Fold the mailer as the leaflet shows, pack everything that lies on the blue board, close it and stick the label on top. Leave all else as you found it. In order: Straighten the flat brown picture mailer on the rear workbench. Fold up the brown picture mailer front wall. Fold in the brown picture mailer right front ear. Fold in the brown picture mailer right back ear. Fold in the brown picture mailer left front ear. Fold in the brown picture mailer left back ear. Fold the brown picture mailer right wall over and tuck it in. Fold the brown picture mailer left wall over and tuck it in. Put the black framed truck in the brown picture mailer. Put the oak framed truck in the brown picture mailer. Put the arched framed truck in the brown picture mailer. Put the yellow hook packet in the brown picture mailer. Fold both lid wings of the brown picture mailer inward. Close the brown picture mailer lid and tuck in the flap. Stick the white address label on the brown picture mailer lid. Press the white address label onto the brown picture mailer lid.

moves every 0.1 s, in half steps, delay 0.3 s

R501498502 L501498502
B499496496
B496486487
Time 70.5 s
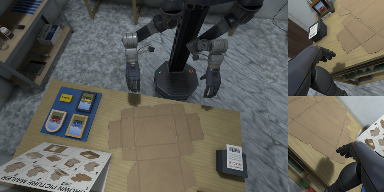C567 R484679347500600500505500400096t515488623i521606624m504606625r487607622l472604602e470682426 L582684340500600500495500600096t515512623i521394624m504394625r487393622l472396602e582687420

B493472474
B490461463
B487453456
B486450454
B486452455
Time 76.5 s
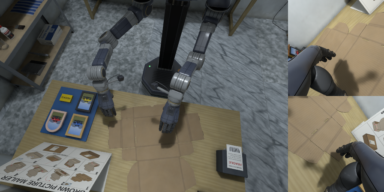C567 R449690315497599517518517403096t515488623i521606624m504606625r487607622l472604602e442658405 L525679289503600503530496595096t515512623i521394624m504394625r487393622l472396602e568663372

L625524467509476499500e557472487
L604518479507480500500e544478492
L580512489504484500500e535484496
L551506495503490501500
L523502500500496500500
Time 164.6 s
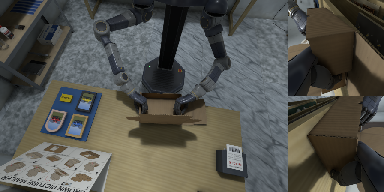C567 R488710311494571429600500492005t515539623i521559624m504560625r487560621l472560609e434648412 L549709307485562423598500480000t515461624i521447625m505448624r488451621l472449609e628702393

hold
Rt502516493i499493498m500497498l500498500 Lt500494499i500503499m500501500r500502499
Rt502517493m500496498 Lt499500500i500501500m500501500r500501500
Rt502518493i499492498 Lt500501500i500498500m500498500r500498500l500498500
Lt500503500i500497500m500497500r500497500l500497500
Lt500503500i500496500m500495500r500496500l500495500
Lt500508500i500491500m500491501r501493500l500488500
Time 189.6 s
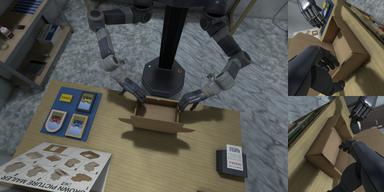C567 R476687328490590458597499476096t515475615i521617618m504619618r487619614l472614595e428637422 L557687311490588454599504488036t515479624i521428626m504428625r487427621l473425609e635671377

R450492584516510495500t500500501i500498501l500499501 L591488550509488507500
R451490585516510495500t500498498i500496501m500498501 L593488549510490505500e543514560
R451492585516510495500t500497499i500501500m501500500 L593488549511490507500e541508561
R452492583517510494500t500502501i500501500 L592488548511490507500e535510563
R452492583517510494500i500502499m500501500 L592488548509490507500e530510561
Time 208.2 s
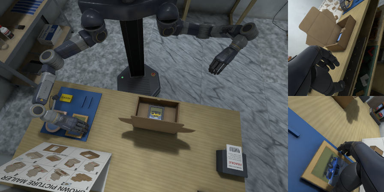C567 R392710290499600491598500482096t515482619i521612620m504612622r487613619l472610598e365659372 L598676366489595471581525553036t515479624i521428626m504428625r487427621l473425609e597679444

Rt500511505m500489503r500487502
Rt500511503i500489503m500489501r500489501
Rt500499500i500499500m500499500r501500500
Rt500508502i500499500m500499500r501498501l500502499
Rt499518504i500497501m500497501r500497501l500502499
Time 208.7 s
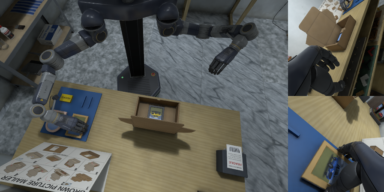C567 R392710290499600491598500482096t515488623i521606624m504602625r487602621l472598606e365659372 L598676366489595471581525553036t515479624i521428626m504428625r487427621l473425609e597679444

Rt500525505i499491503m500494501
Rt499522504
Rt499525504i500485504m501488500l500497501
Rr501496501
hold
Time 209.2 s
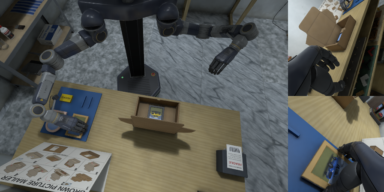C567 R392710290498600491598500482096t516490624i521606624m503603625r487602622l472599605e365659372 L598676366489595471581525553036t515479624i521428626m504428625r487427621l473425609e597679444

R499500503
R499490503
R498476501
R498458501
R501446502
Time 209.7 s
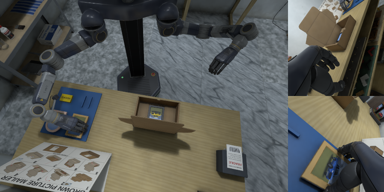C567 R393710290498600492598500482096t515489624i521604625m504601625r488602622l473592608e365659372 L598676366489595471581525553036t515479624i521428626m504428625r487427621l473425609e597679444

R501442502
R499448503
R499468503
hold
hold
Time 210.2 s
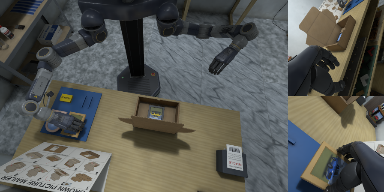C567 R392697290498600491598500482096t515489624i522604625m504601625r488602622l473592608e364652371 L598676366489595471581525553036t515479624i521428626m504428625r487427621l473425609e597679444

hold
hold
R539494526
R578490551
R591488562
R591486562
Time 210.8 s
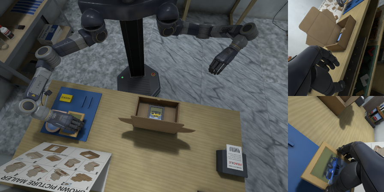C567 R393695290498600491598500481096t515489623i522604625m504601625r488602622l473592608e364652371 L598676365489595471581525553036t515479624i521428626m504428625r487427621l473425609e597679444

R592488559
R591490558e495496508
R590490560500498500500
R592488559
R593488554t501526504i499487503r499497500
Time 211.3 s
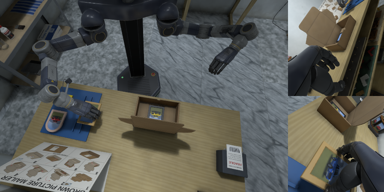C567 R421692308498600491598500482096t515489623i522604625m504601625r488602622l473593608e358650380 L598676366489595471581525553036t515479624i521428626m504428625r487427621l473425609e596679444

R596488547
R599488529
R603488508501498497500
R604488491t499526504r500496501
R604488479e571486427
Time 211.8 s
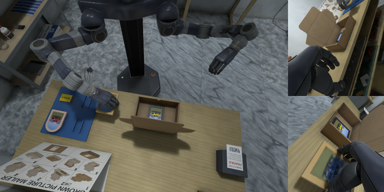C567 R445690321498600491598501483096t516490624i521604625m504601625r487602621l473593608e360645378 L598676366489595471581525553036t515479624i521428626m504428625r487427621l473425609e596679444

R604488475
R601488474
R601488474
R602488476498498501500t498526504r501497501
R602488476
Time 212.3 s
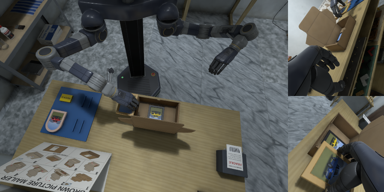C567 R474687316498600492599500483096t516490624i521604625m504601625r487601622l473593608e377640359 L598676365489595471581525553036t515479624i521428626m504428625r487427621l473425609e597679444

R599488475
R593496477499500498500
R583508478
R554542484
R524572490
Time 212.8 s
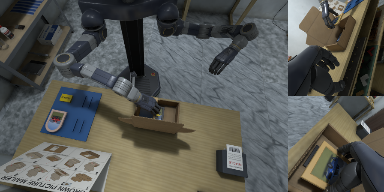C567 R503684309498600492599501484096t515489624i521604625m504601625r487602622l473593608e404636346 L598676366489595471581525553036t515479624i521428626m504428625r487427621l473425609e597679444

R504584495
R497580499
R496560500
R498540501
R498528501
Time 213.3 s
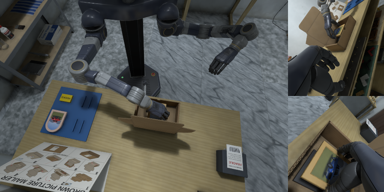C567 R513703305498600492599501484096t515489624i521604625m504601625r487602622l473594608e417646343 L598676365489595471581525553036t515479624i521428626m504428625r487427621l473425609e597679444

R498520501
R497510502
R497502502
hold
hold
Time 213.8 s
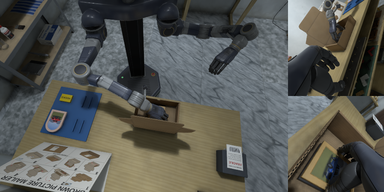C567 R513711305498600492599500484096t515489624i521604625m504601625r487602622l473594607e417650342 L598676366489595471581525553036t515479624i521428626m504428625r487427621l473425609e597679444

hold
Rt499519504i500491503m500492501r500498500l500501500
Rt500506502i500497501m500497501r500499500
Rt500499500i500501500m500501500r500501500
Rt500497499i500501500m500502500r500502500l500502499
Rt500497498i500502499m500503499r500502500l500503499
Rt500496498i500503499m500504500r500505499l500504498
Rt500496497i500506497m500508497r500508497l499509495
Rt500498499l500508495
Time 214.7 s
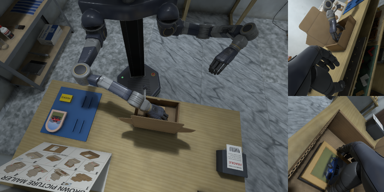C567 R513711305498600492599500484096t515486623i521605624m504603625r487603622l473596607e417650342 L598676366489595471581525553036t515479624i521428626m504428625r487427621l473425609e597679444

Ri500503498
Rt501500500i500503498
R498492501t500499499i500505497m500501499r500502499l498509494
R498454501i500505497m500501500l498509494
R497414502i500505497
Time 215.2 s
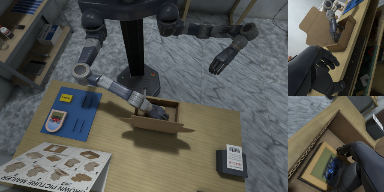C567 R513711305498600491599500484096t515483620i521608623m504611622r487611619l473602603e417650342 L598676366489595471581525553036t515479624i521428626m504428625r487427621l473425609e597679444

R493396504l499504497
R484398508
R454420513497500499500e458466511
R425446522
R406474526497500499500
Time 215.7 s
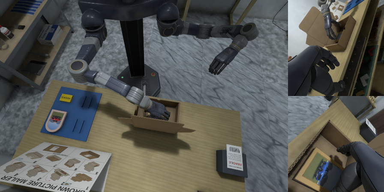C567 R512692305498600491599500484096t515482620i521609623m504612622r487613618l472608599e415639344 L598676366489595471581526553036t515479624i521428626m504428625r487427621l473425609e597679444

R398492528497500502500
R396502529497500502500
R399504530497500502500
R399504530496500500500
R397502531
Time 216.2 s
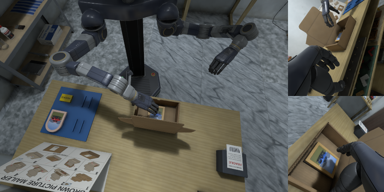C567 R493683311498599488599500484096t515482620i521609623m504612622r487613618l472608600e396635349 L598676366489595471581526553036t515479624i521428626m504428625r487427621l473425609e597679444

R396502529498500501500
R398504528497500502500e428522567
R398504524497500502500
R396504518497500502500
R396502506497500502500
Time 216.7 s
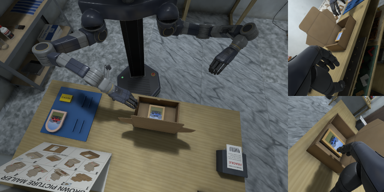C567 R462684319498599484599500484096t515482620i521609623m504612622r487613618l472608599e368638369 L598676366489595471581526553036t515479624i521428626m504428625r487427621l473425609e597679444

R396502494
R396502483496502500500
R398504477
R398504475497500502500
R400504474497500502500
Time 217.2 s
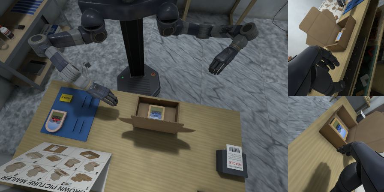C567 R437684321497598481599500484096t515482620i521609623m504612622r487613618l472609599e357644385 L598676366489595471581526553036t515479624i521428626m504428625r487427621l473425609e597679444

R400502474497500502500e492522521
R398502475497500502500e496522512
R398504475497500502500e496512509
R398502475494502501500e499508505
R400502474
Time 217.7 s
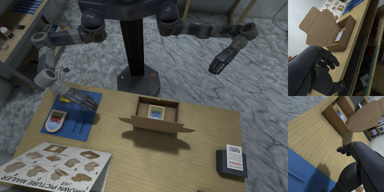C567 R409685314496597477599500483096t515482620i521609623m504612622r487613618l472609599e352650394 L598676366489595471581525553036t515479624i521428626m504428625r487427621l473425609e597679444

R400502474497500502500
R400504474497500502500
R400502474495500503500
R400502474495500503500
R407502477497502502500
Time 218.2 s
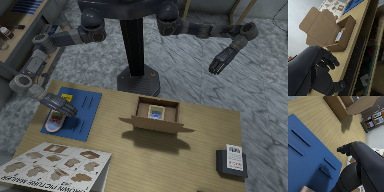C567 R378687305496596473599500483096t515482620i521609623m504612622r487613618l472609599e353653393 L598676366489595471581525553036t515479624i521428626m504428625r487427621l473425609e596679444

R443500487
R480498498498500501500
hold
hold
R501534502500502500500
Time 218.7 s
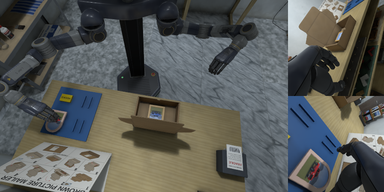C567 R357687299495595470598500483096t515482620i521609623m504612622r487613618l472609599e355651386 L598676365489595471581525553036t515479624i521428626m504428625r487427621l473425609e596679444

R503570501
R503580501500502500500
R504570502
R502554503
R501538502
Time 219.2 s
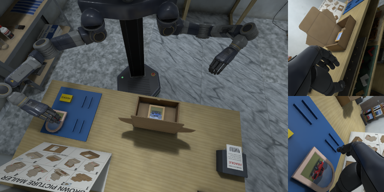C567 R357697299495595470598500482096t515482620i521609623m504612622r487613618l472610599e355657387 L598676366489595471581525553036t515479624i521428626m504428625r487427621l473425609e596679444

R501528502
R501522502
R499512503
Ri500504498
Ri500504497
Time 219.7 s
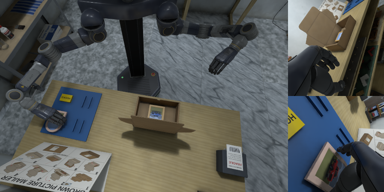C567 R357709299495595470598500482096t515482620i521609623m504612622r487613618l472610599e355662388 L598676366489595471581525553036t515479624i521428626m504428625r487427621l473425609e596679444

Rt500503502i500494502m500495502r500496502l500492505
Rt500510505i500492503m500487503r500488504l500488507
Rt500510505i500498501r500488503
Rt500499499m500490501r500490502l500496502
Rt501499499i500499500m500499500r500494500
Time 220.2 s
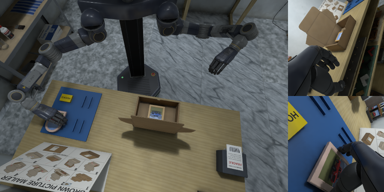C567 R357711299495595470598500482096t515482620i521608623m504611623r487612618l472608600e356663388 L598676366489595471581525553036t515479624i521428626m504428625r487427621l473425609e596679444

Rt501510503i500492503m500498501
Rt500520506i500490503m500497501
Rt500526506i500489503m500494501r500496501
hold
Ri500488503m500495500
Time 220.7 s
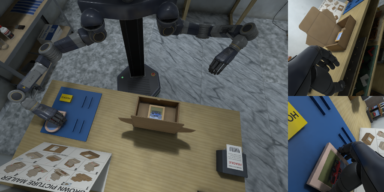C567 R357711299494595470598500482096t515484621i521603625m504600625r487599621l473595607e356663388 L598676365489595471581525553036t515479624i521428626m504428625r487427621l473425609e596679444

Rt501524505
Ri500488503
R501500502
R501490502
R501476502
R500458500
R499448503
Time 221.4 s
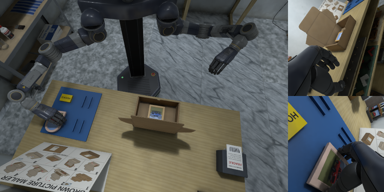C567 R357710299494595470598500482096t515486622i521603625m504599626r487599622l473596607e356663388 L598676366489595471581525553036t515479624i521428626m504428625r487427621l473425609e596679444

R501444502
R501446502
R501466502
hold
hold
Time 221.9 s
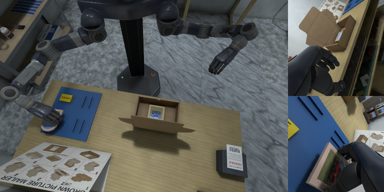C567 R357700299494595470598500482096t516486622i521603625m504599626r487599622l473596607e355657388 L598676366489595471581525553036t515479624i521428626m504428625r487427621l473425609e596679444

R498498501
hold
R508498505
R543494514
R580492524500498500500t499523505
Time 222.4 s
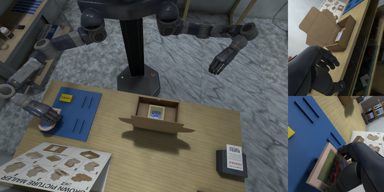C567 R357696299495595470598500482096t516486622i521603625m504599626r487599622l473596607e355655388 L598676365489595471581525553036t515479624i521428626m504428625r487427621l473425609e596679444

R597490530
R601490533500498500500
R602490530500496500500
R602492530
R599492529499498498500
